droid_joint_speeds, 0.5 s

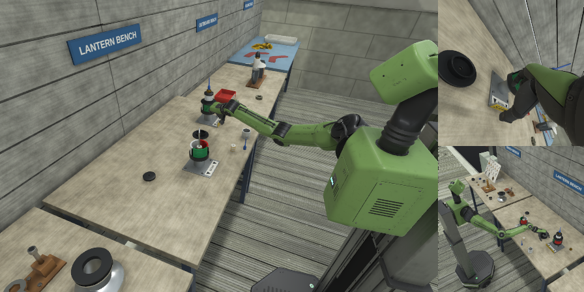R joints 37 43 57 -50 6, 598 -661 88, 1 -54 -84, 87 -41 27, 49, tips 15 3 124, 15 90 125, 6 44 74, -10 40 66. Torso joints 692. Base. Camera 370 532 778, 14 -79 -59, -98 -21 5

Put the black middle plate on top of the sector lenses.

[0.07, -0.18, -0.05, 0.12, -0.73, 0.49, 0.000, 0.000, 0.000, 0.000, 0.000, 0.000, 0.000, 0.000, 0.000, 0.000, 0.000, 0.000, 0.000, 0.000, 0.000, 0.000]
